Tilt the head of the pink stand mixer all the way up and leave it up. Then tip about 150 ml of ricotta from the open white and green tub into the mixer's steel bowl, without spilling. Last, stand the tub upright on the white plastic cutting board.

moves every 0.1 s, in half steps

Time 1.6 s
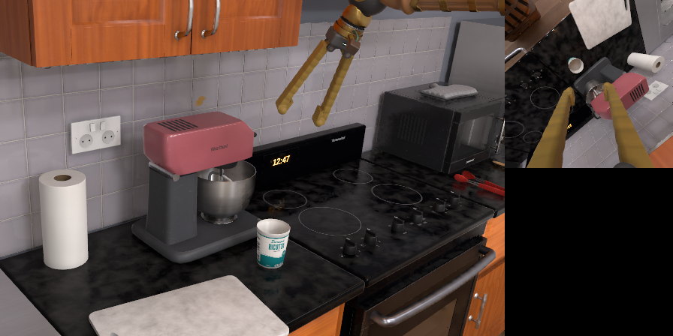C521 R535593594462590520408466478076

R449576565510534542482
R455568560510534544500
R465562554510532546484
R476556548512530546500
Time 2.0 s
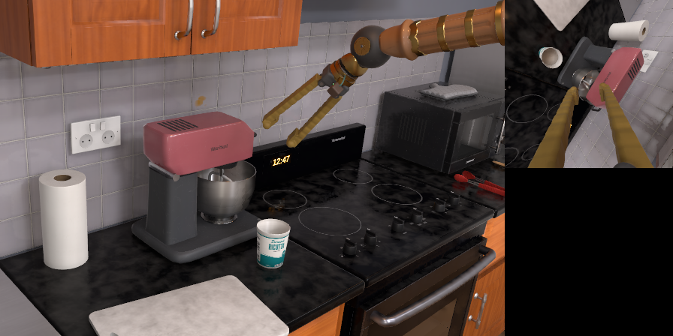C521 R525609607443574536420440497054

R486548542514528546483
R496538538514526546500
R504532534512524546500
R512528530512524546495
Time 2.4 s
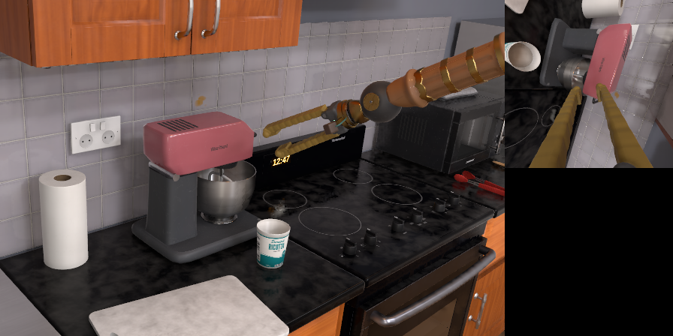C521 R524617614431549554444417504039

R518526526512520548500
R520522522512520548500
R520518518510518546500
R524516516508516540500
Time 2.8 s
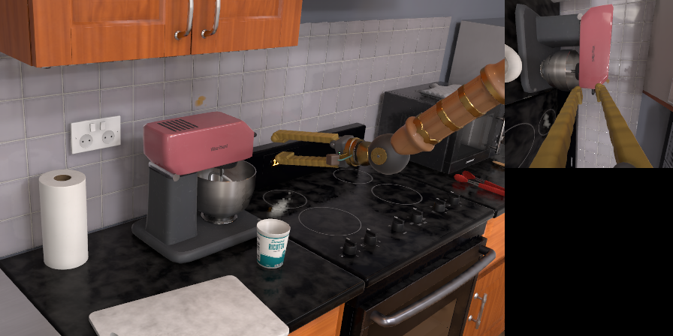C521 R529622619428520566476403503036

R524514512506514536500
R522510508506512530500
R518508506506510524500
R514504504504508516500
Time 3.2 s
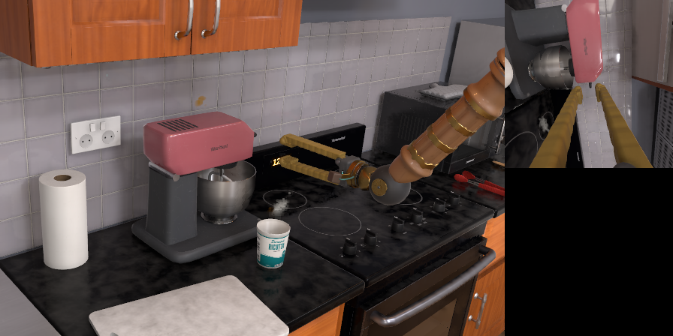C521 R533624620430504572496400501036

R510504504502506510500
R506502502502502506500
hold
hold
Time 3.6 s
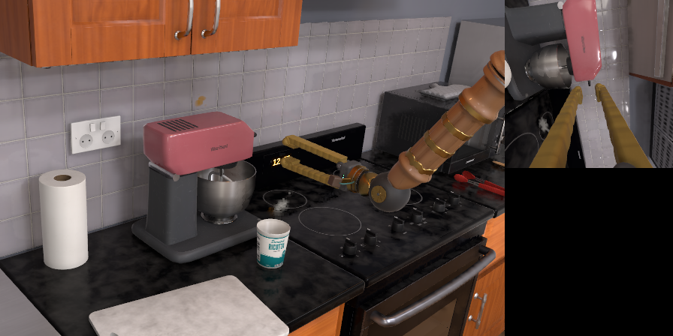C521 R534624620431500573500400500036

hold
R496500508
R494498516
R490498528
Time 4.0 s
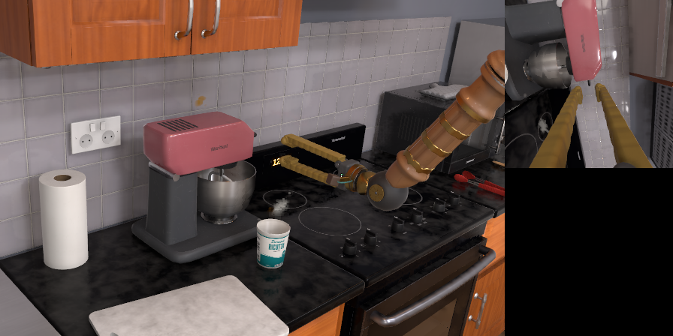C521 R533624622431500573500400500036

R484500540500500502500
R477500554
R471498566
R465498570
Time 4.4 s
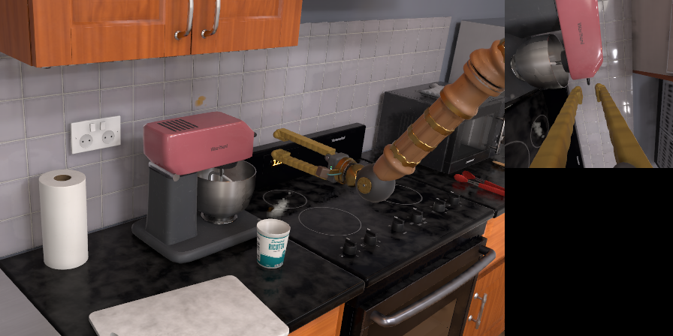C521 R528624634431500573500400500036

R457498566502502500497
R453500562
R451500559
R453498550500500502490
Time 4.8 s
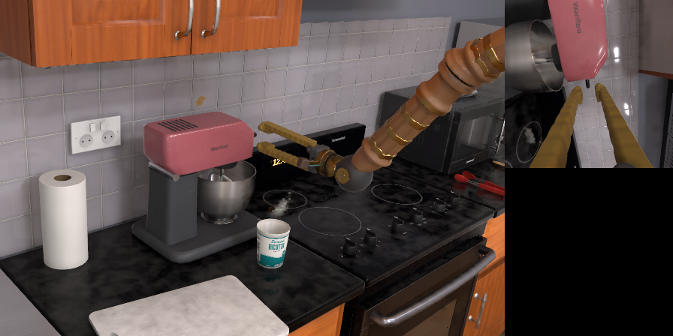C521 R517624649432499573500400500033

R458498544500500500481
R464498538500500500500
R468500532500500500492
R478500522
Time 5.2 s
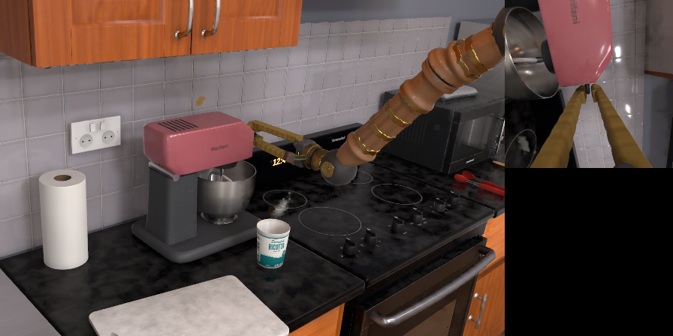C521 R509624657432500573500400500013

R486500514
R494500506
hold
R500498500
hold
R500498500
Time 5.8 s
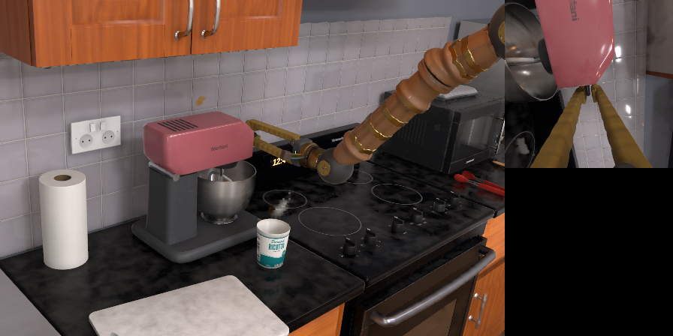C521 R508624659432500573500400500013

R500492498502498498500
R498484496504498496500
R496468494508500494500
R492450490512500490500
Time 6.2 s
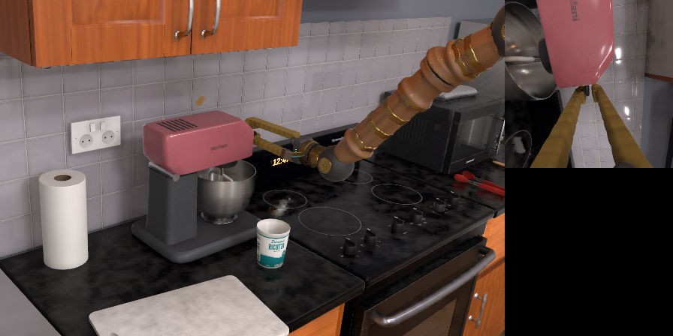C521 R507622658432500573497400497016

R488434486516500486500
R484424482520500482500
R478418476522502482500
R476418474522502480500
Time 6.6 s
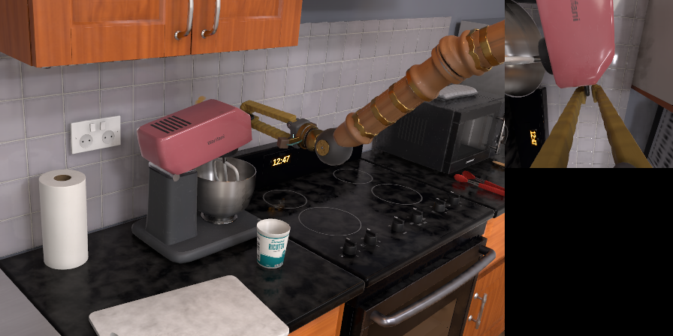C521 R504607655432498574484403483015

R472420470522500480500
R468422468524500480500
R466424464524500480500
R462426462524498480500
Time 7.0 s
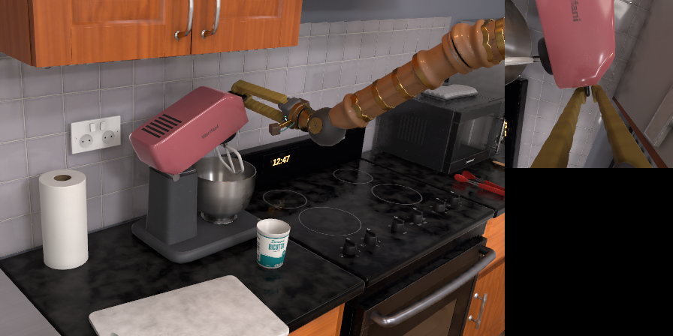C521 R497591648433497574468411468015

R460430460524498482500
R458434458522500482500
R458440456522500482500
R460448458522498482500
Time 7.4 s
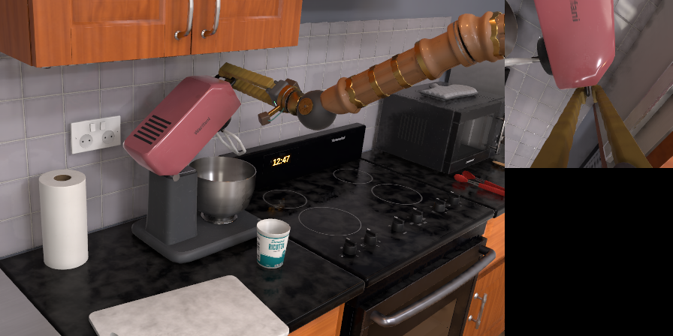C521 R488578640432495573456423454015

R466458464518498486500
R472468470514498490500
R480476478510498492500
R488486488
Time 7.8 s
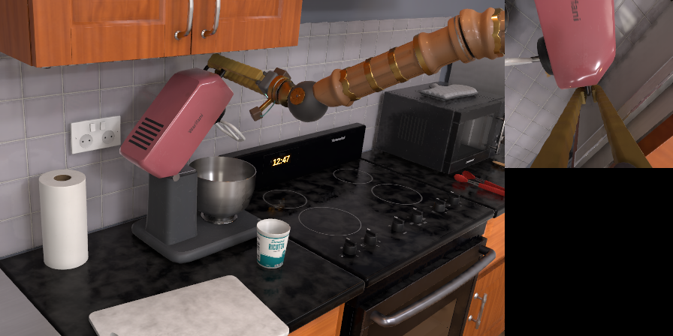C521 R482572634431494573449433446014

R494492494502498498500
hold
hold
hold
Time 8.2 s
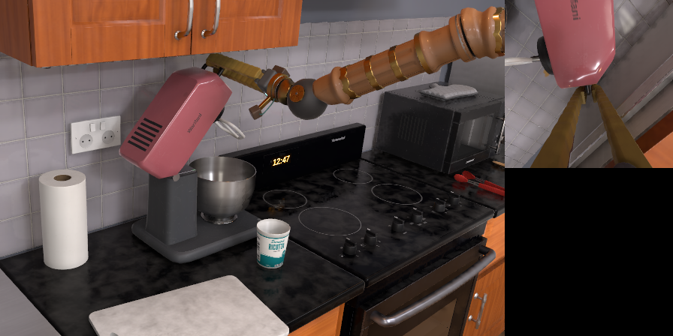C521 R481571633431494572449434445013

hold
R498500498502502500500
R496498496502502498500
R494498494502500498500
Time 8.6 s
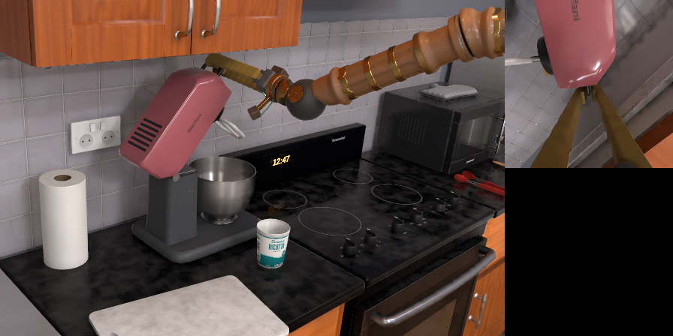C521 R481571633431494572448435445014

R492496494504500498500
R492496494504500496500
R492494494
R492494492502500498500
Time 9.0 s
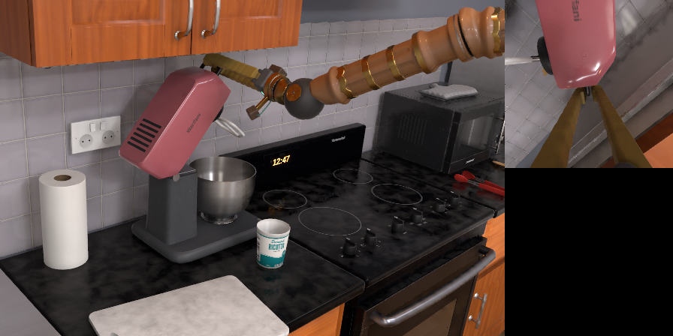C521 R480570632431494572446437444016

R500500500500500500500
R502500502500498500500
hold
hold
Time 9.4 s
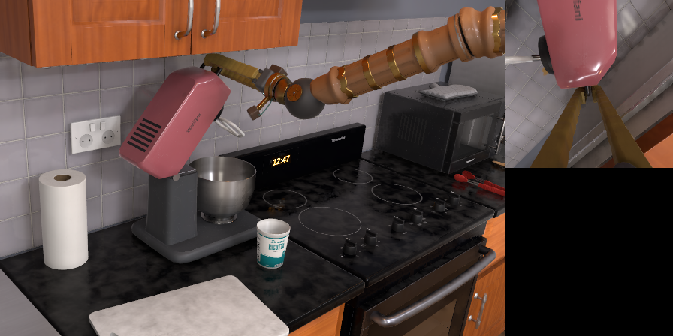C521 R480570632431494572446438443014

hold
hold
R506500494502500500504
R514502486502500500508
R526504474
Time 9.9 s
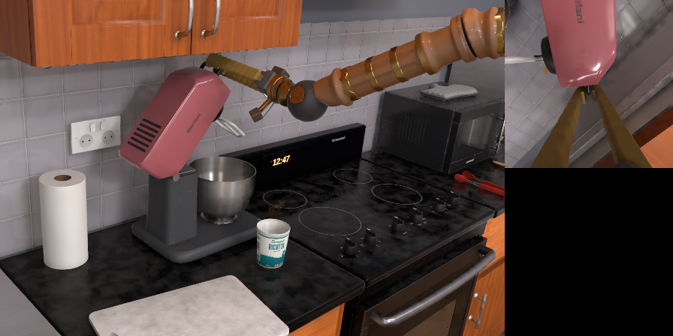C521 R482570630431493572446438443013

R540504464
R553504449
R561510437498500500511
R565522429490502508500
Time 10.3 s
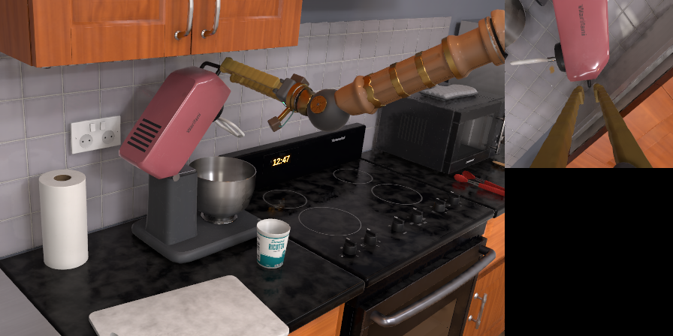C521 R494572618431493572447437443028

R567540429482502516513
R567558431474504526500
R565570433468506532519
R561578439466506536500
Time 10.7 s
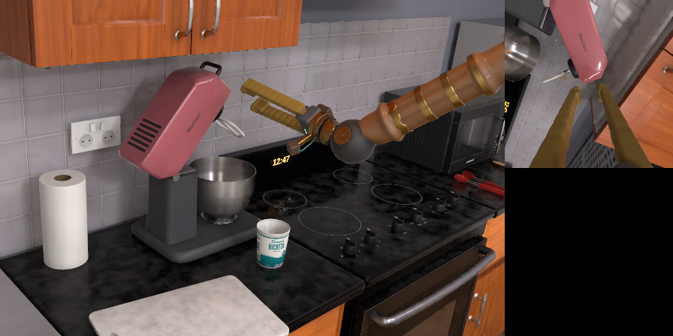C521 R509586602435494576461417459049

R555578445464508540518
R546576452464510540500
R536576460466510540518
R530576466466512540500
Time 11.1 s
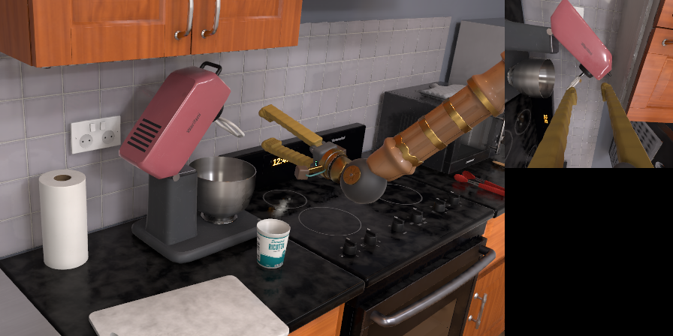C521 R519602592442495581488402485071

R524574470466512540518
R520574472468512542500
R520574474468514542519
R520576474468512542500
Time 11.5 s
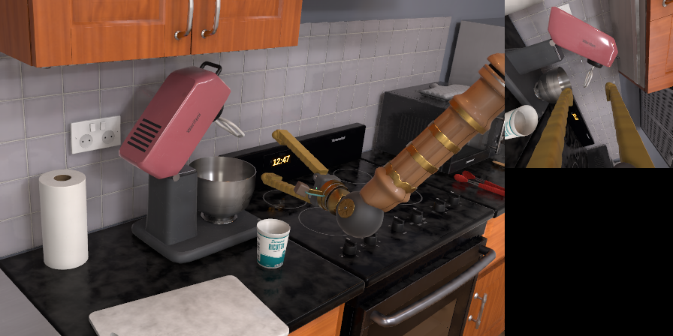C521 R523618586450498587519402509094

R522574472468512542519
R524574472468512542500
R524574472468514542519
R524576472470514542500
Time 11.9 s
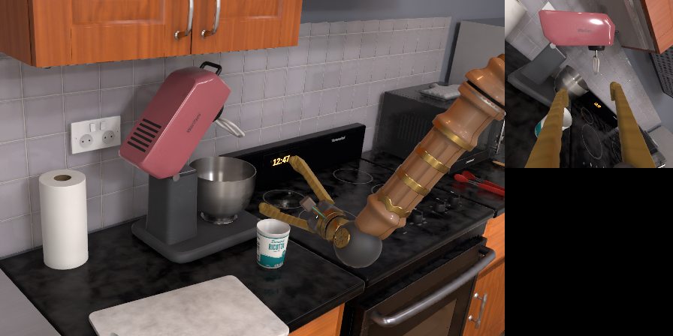C521 R528633580457503590547416525114

R524576470472516542519
R522576472472516542500
R518576474472516542513
R514576478472518542500
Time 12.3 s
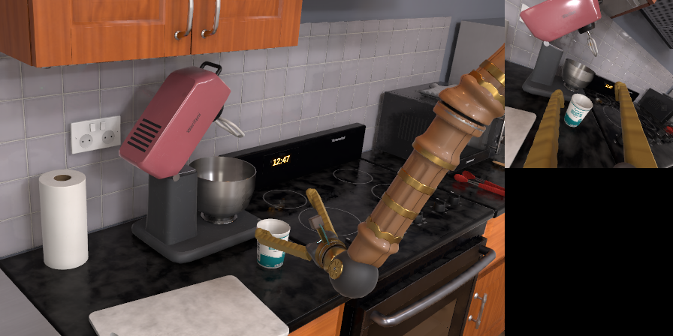C521 R533652573466510594577447534139

R512574482474518542500
R508570488476518540500
R506564496476518538500
R504554500480516534500
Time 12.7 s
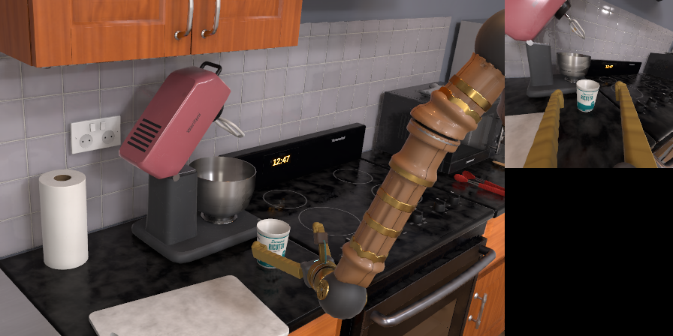C521 R535667571474517595593479529139

R502546500482512528500
R500536502486510522500
R500528504490508518500
R500518502492504512500
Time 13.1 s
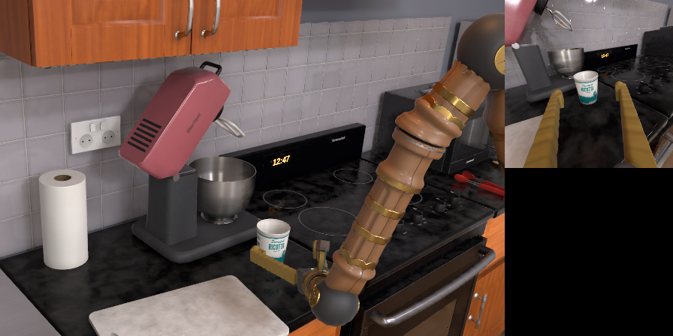C521 R535674572477521595597497524139

R500510500494502506500
R500506500
hold
R500500500500500500500
hold
R500500502
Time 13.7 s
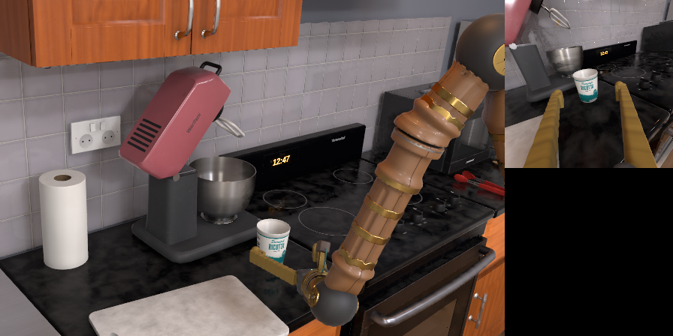C521 R535676571478522595597500523139

R498502508
R494508516
R488516532
R484524546500500502497
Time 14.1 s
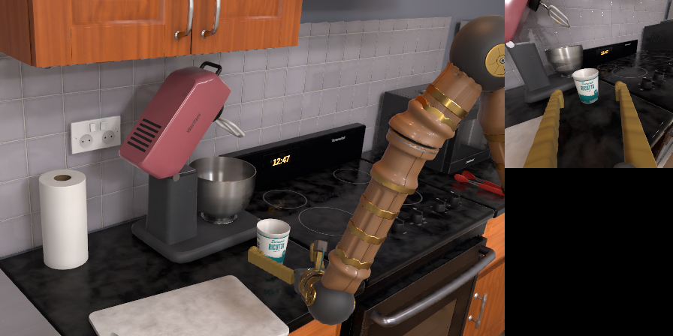C521 R534678576478522595597499523139

R481528560
R479528570500500500491
R479524572
R483522568500500500473
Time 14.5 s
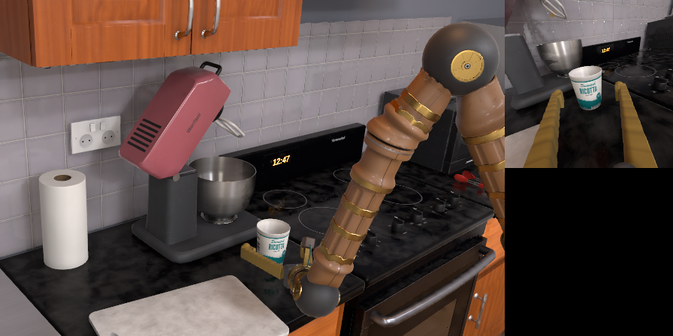C521 R529684590478522595597500522136

R487518560
R489512550500498500477
R492508536
R494504522
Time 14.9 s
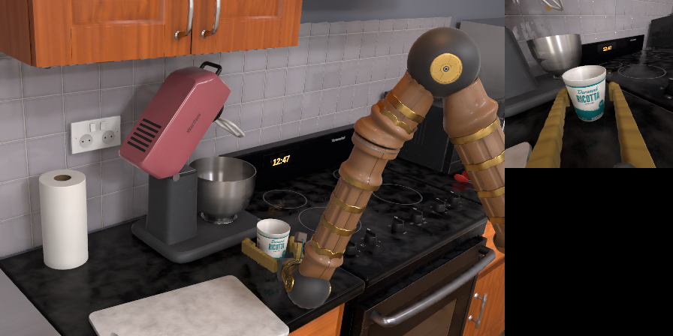C521 R527687601478522595597500523105

R498500510
hold
hold
hold
R498500500500500502460
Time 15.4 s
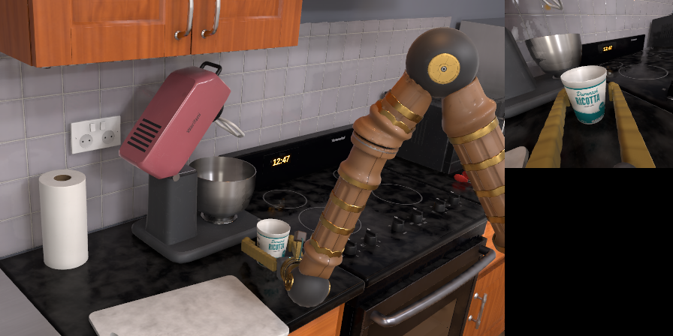C521 R526687603478522595597500523105

R498502498500500502460
R498500498500500500460
R500500500500500500460
R500500500500500500460
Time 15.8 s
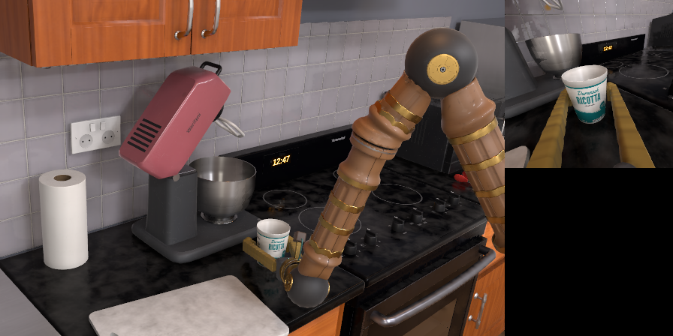C521 R526687603478522595597500523093

R500500500500500500460
R500498500500500500490
R500498500500500500490
R500498500500500500490
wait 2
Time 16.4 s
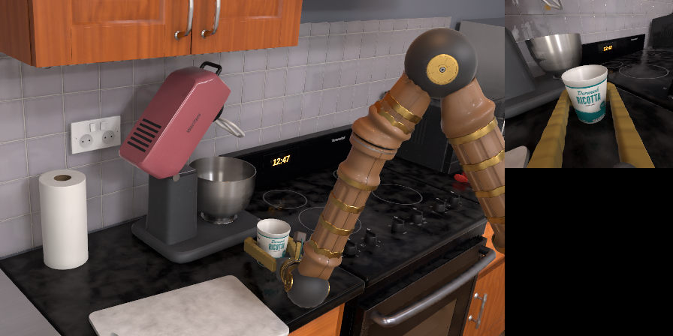C521 R526687603478522595597501523086

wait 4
R500494500
R500488500
R500480500
R500468500498498498500
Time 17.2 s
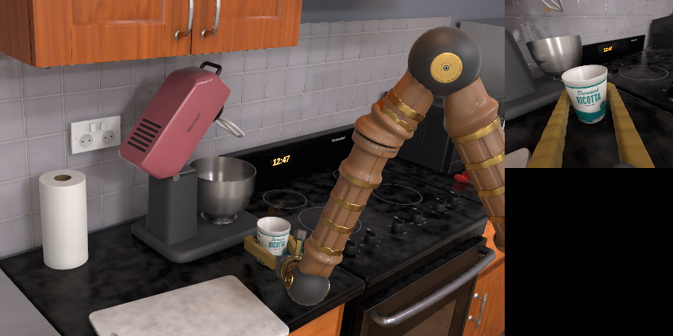C521 R526685603478522595597500523086

R500448500498498496500
R500432502500500494500
R500428508506500484500
R498432514510498472500
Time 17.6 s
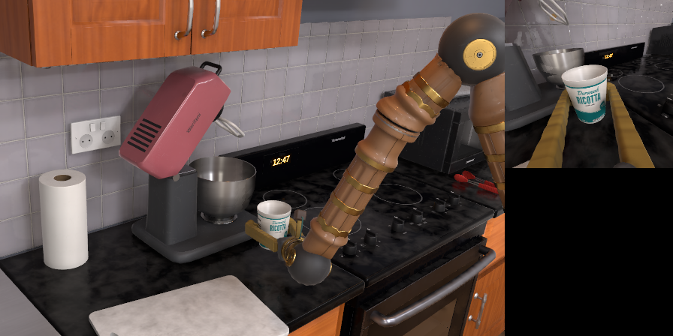C521 R526672603478523595597493524086

R498434518512496466500
R496434518512496466500
R496434518512496466500
R496436516514498466500
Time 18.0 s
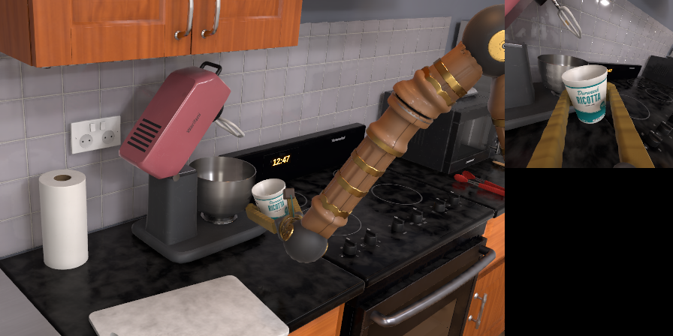C521 R525658607481520596591466525086

R496436516514498466500
R496436516512496464500
R496438518512496464500
R496438516514496466500
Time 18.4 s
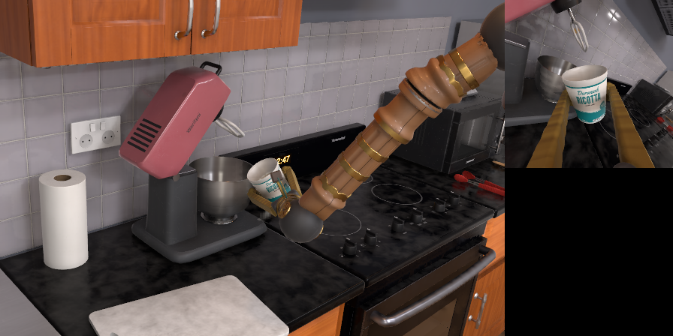C521 R524644611484516597577441522086

R494448516514498466500
R490462516514498466500
R488474516516498466500
R486480514516498466500
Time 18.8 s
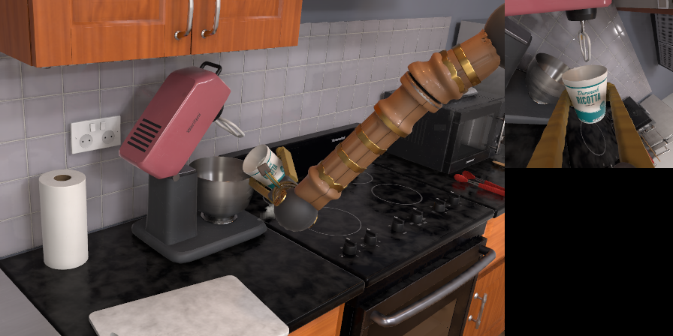C521 R522635615486510599558420516086

R486482514514500468500
R484482514514500470500
R486486510512500474500
R488490508510500480500
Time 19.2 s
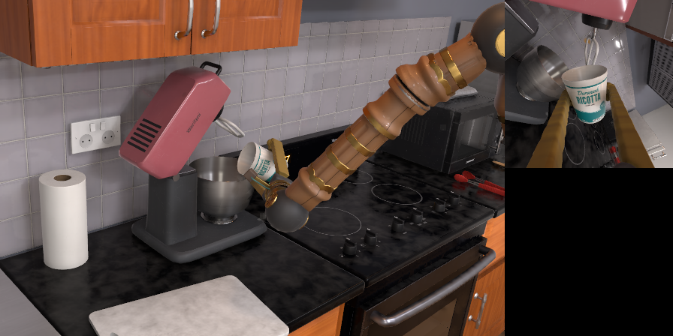C521 R519632618487503599538408508086

R492492506506498486500
R496494504504498492500
R498496500502500496500
hold
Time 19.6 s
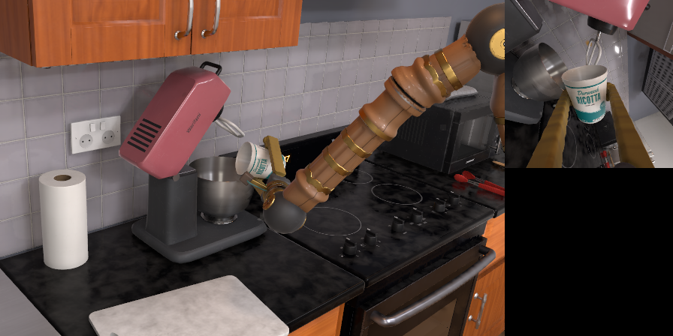C521 R518631619487500599531405504086

hold
hold
hold
hold
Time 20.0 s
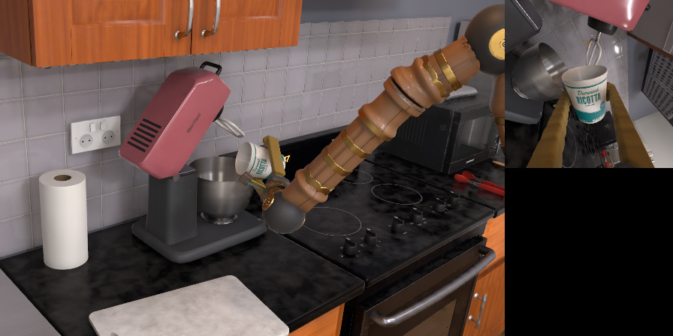C521 R518631619487500599531405504086

hold
hold
hold
hold
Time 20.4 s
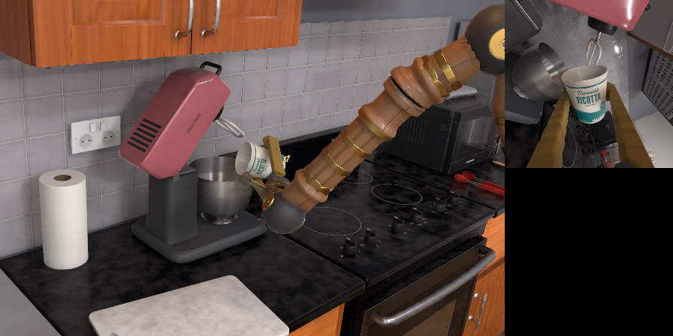C521 R518631619487500599531405504086

hold
R498498500500500496500
R496496502502500494500
R492492504504502488500
